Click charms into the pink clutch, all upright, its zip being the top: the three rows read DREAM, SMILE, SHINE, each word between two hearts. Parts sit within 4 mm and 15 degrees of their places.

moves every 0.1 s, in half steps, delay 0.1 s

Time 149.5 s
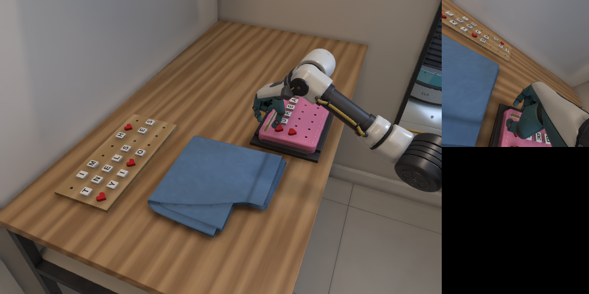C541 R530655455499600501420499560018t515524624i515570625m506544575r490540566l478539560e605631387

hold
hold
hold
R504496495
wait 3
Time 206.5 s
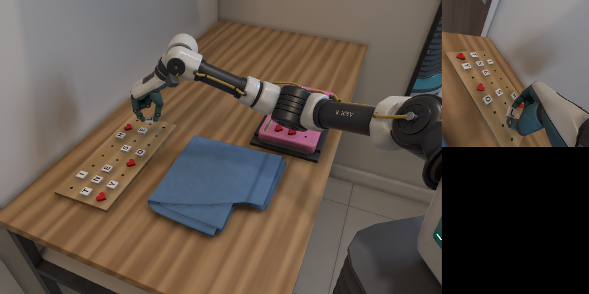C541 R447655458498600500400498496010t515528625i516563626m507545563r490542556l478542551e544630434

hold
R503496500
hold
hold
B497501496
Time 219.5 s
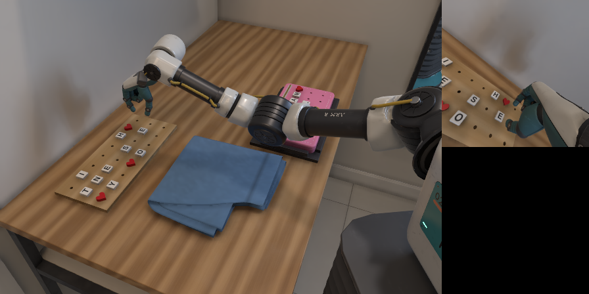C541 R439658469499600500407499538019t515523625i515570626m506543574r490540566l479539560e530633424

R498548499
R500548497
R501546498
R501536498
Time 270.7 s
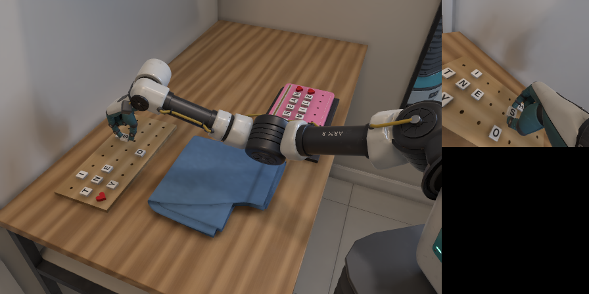C541 R433661447499600501405499532010t515529625i516563625m507544563r490542556l478541551e528636412

R559468494500468500500
R552480493498472499500
R542490494498476499500
R526494495497484500500
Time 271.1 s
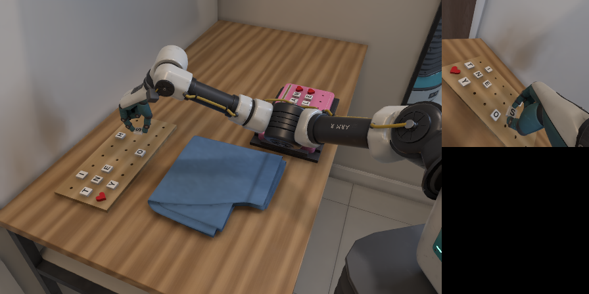C541 R444655446499600501401499511010t515529625i516563625m507545563r490543555l478541551e543634427

hold
R507496498
R504496498500500500500
hold
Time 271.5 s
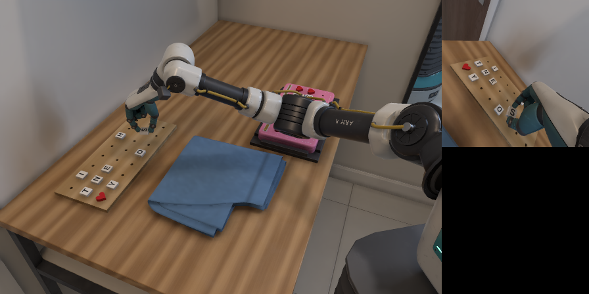C541 R446655446499600500400499506010t515529625i516563625m507545563r490543555l478541551e545633430

Rt502510498
B494503496
B485508488
B474513479
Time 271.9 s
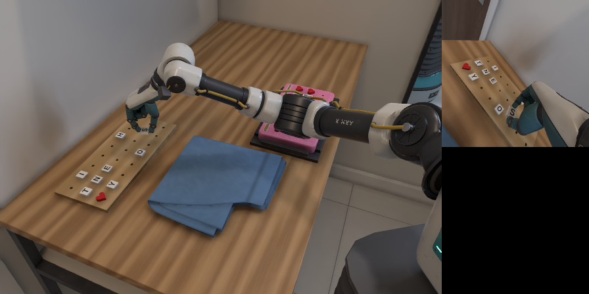C541 R447655446499600500400499506010t516529625i516563625m507545563r490543555l478541551e546633430

B463518472
B455523466
B448527460
R502496497 B445529457
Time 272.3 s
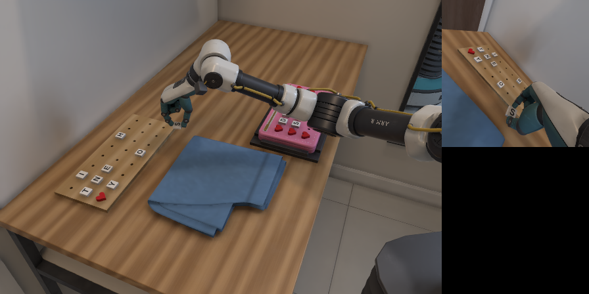C541 R473655454499600500401499514010t516529625i516563625m507545563r490543555l478541551e572632431

B443530455
B442531454
B444530455
B449527460
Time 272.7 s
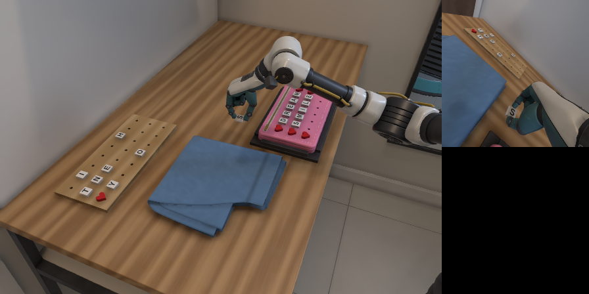C541 R518655462499600500404499527010t516529625i516563625m507545563r490543555l478541551e611633425

B454524464
B462520470
B471515477
B482509486
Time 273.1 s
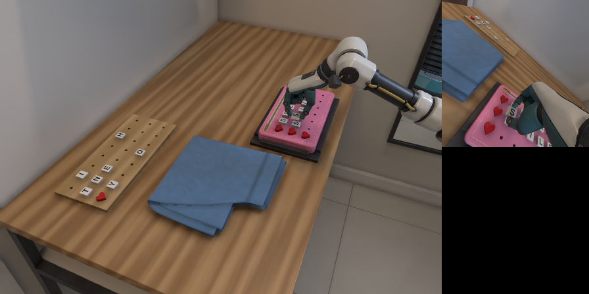C541 R555654464498600500407499537010t516529625i516563625m507545563r490543555l478541551e643633417

hold
hold
hold
hold
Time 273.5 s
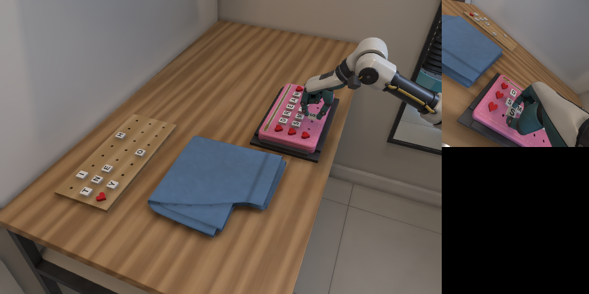C541 R563655464499600500408499540010t516529625i516563625m507545563r490543555l478541551e650633414

hold
hold
hold
hold
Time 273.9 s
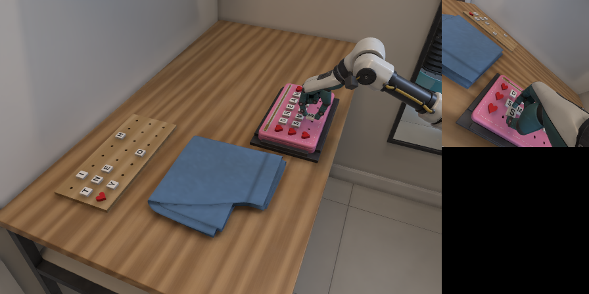C541 R563655464499600500408499540010t516529625i516563625m507545563r490543555l478541551e651633415

hold
hold
hold
R504518498501500498500
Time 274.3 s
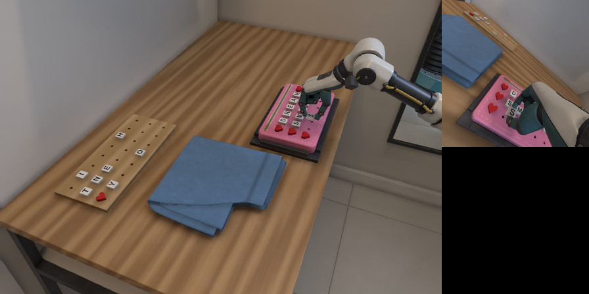C541 R563655464499600500408499540010t516529625i516563625m507545563r490543555l478541551e650633415

R504540498501498496500
R502540497
R502522497
R502506497
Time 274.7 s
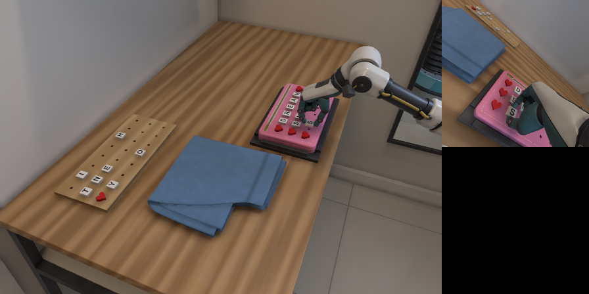C541 R563662464501600500408501539010t516529625i516563625m507545563r490543555l478541551e650636413

hold
R502496497
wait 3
R501498498
R503500500
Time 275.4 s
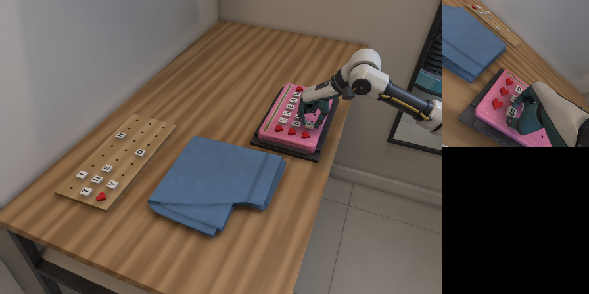C541 R563663464501600500408501539010t516529625i516563625m507545563r490543555l478541551e651636413

R501504498
R501506498
R502506497
R502504497
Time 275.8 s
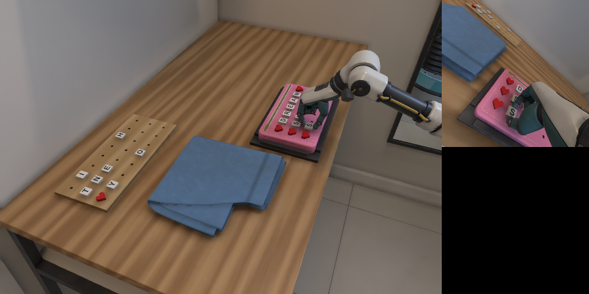C541 R563664464501600500408501539010t516529625i516563625m507545563r490543555l478541551e650636413

hold
R502498497
hold
hold
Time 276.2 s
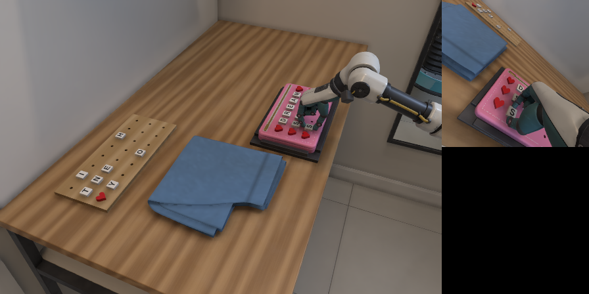C541 R563665464501600500408501539010t516529625i516563625m507545563r490543555l478541551e651637413

Rt500508498i500494498
Rt500503499i500498499
Rt500499500i500501500
Rt500496500i500503500
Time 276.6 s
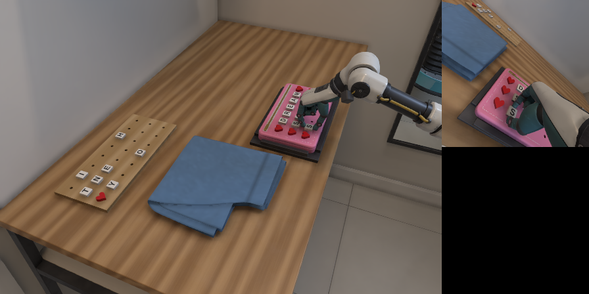C541 R563665464501600500408501539011t516528625i515565625m507545563r490543555l478541551e651637413

Rt500495500i500505500
Rt500494500i500506500m500499505r500498504l500500503
Rt500497500i500503500m500499506l500499503
Ri500503500m500500506r500498507l501498506
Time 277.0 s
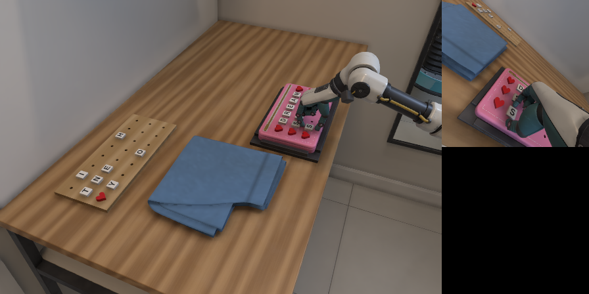C541 R563665464501600500408501539018t516523625i515568625m507544567r490542558l478541553e651637413

R501494498t500501499i500503500m500500506r500500504l500499503
R501484498i499504501m500500505r500500502l500500503
R504472498i499504501m500499504r500500502l500500502
R516470495502500504500t499500500i499504501m500500502
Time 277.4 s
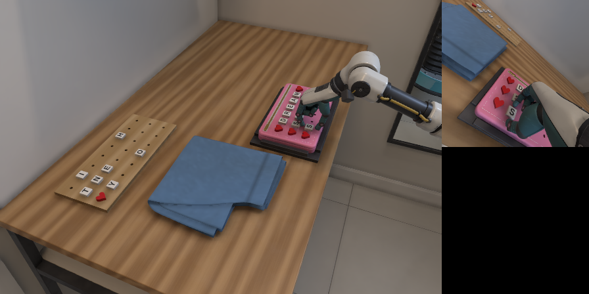C541 R563664464501600500408501539018t516524624i515570625m507544572r490541562l478540557e651636413

R530480490501500506500i500499500
R537492487r500500502l501500501
R531498488
R517502490
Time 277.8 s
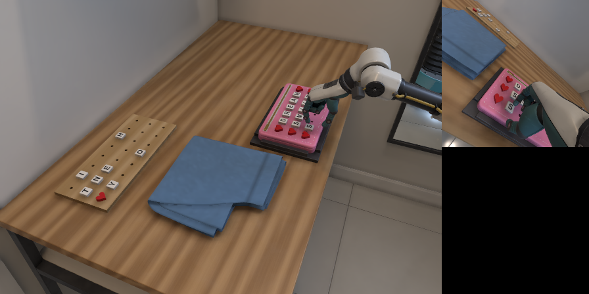C541 R568661463499600501408498539019t515523624i515571626m507543574r490541565l479540559e661631417

Rr500499501l500499501
hold
hold
hold
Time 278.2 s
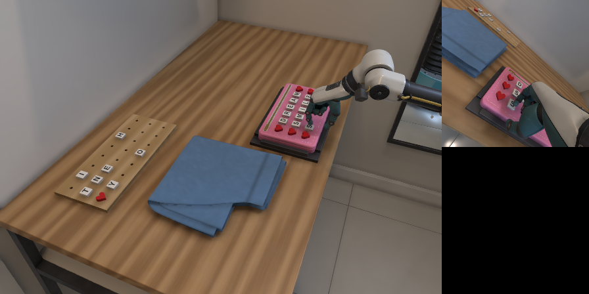C541 R569662462499600501408499539019t515523624i515571626m507543574r490540566l479539560e665628419

R503510500
R503524500
R502532497
R505538496
R505538496
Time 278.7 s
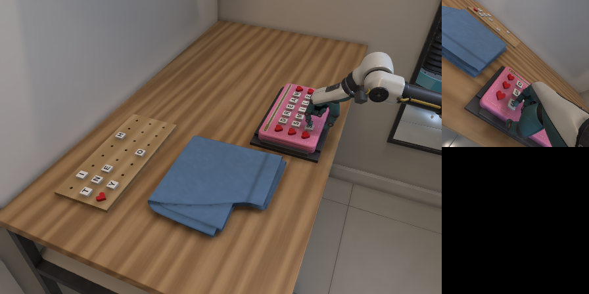C541 R569663462497600502408497539018t515523624i515569625m507543574r490540566l479539560e665629418

hold
hold
R505500496
R502468497496502492500i500503501
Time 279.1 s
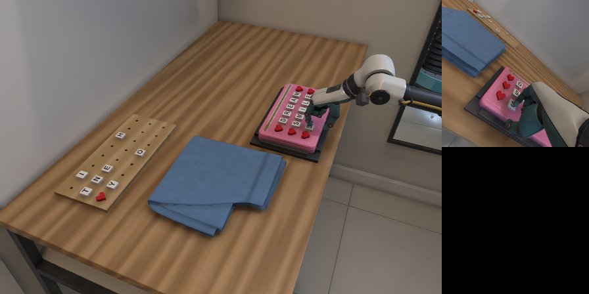C541 R569664462495600503408494539018t515523624i515569625m507543574r490540566l479539560e665628418

R488454499498506493500
R472448497500510497500i501500500
R455462494498514499500i500499500
R438474497500520500500
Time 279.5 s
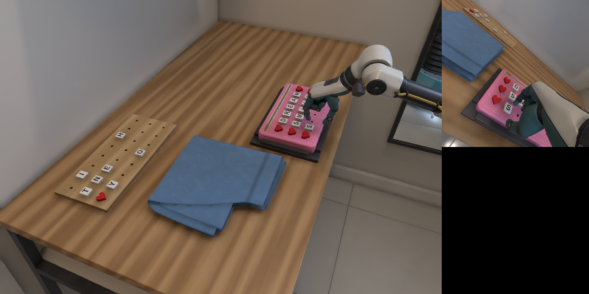C541 R566657463498600501410498543019t515523624i515571626m507544574r490540566l479539560e655633416

R421486499500524500500
R416494500501526498500
R416496500501526498500
R426496500503524500500
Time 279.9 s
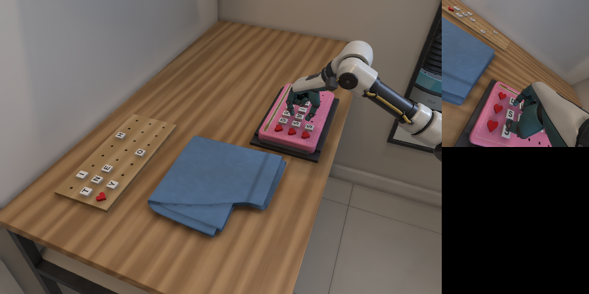C541 R552655463498600500417499555018t515523624i515570626m507544574r490540566l479539560e634637406

R443496500503520500500
R458496499503514500500
R478496499
hold
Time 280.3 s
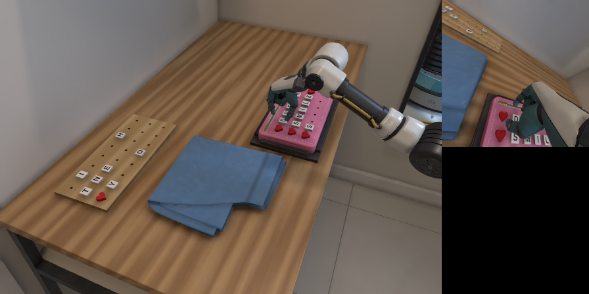C541 R540655463499600500425499566018t515523624i515570626m507544574r490540566l479539560e616631397

R503498500502502501500
hold
hold
hold
